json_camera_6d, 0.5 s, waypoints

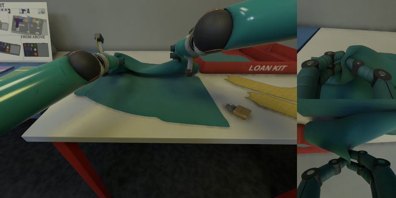R 126 -170 459, 2 -19 98, -100 -1 1, 0, tips 0 -6 142, 12 8 145, -12 7 144. L -141 -159 499, 4 -37 93, 100 1 -3, 0, tips 0 5 141, 12 -10 145, -12 -10 145. Base. Head 0 38. Camera 1056, 0 -79 -62
{"right": {"position": [0.126, -0.170, 0.459], "rotation": [-0.006, 0.981, 0.195, -1.000, -0.009, 0.014], "gripper": 0.000, "thumb": [0.000, -0.006, 0.142], "index": [0.012, 0.008, 0.145], "middle": [-0.012, 0.007, 0.144]}, "left": {"position": [-0.141, -0.159, 0.499], "rotation": [-0.004, -0.931, -0.366, 0.999, 0.010, -0.035], "gripper": 0.000, "thumb": [0.000, 0.005, 0.141], "index": [0.012, -0.010, 0.145], "middle": [-0.012, -0.010, 0.145]}, "base": [0.000, 0.000, 0.000], "head": [0.000, 0.663]}

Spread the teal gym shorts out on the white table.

{"right": {"position": [0.124, -0.131, 0.432], "rotation": [-0.006, 0.983, 0.181, -1.000, -0.009, 0.014], "gripper": 0.000, "thumb": [0.000, 0.017, 0.127], "index": [0.012, -0.013, 0.133], "middle": [-0.012, -0.012, 0.134]}, "left": {"position": [-0.140, -0.138, 0.481], "rotation": [-0.011, -0.924, -0.382, 0.999, 0.004, -0.039], "gripper": 0.000, "thumb": [0.000, -0.017, 0.127], "index": [0.012, 0.012, 0.134], "middle": [-0.012, 0.012, 0.134]}, "base": [0.000, 0.000, 0.000], "head": [0.001, 0.663]}
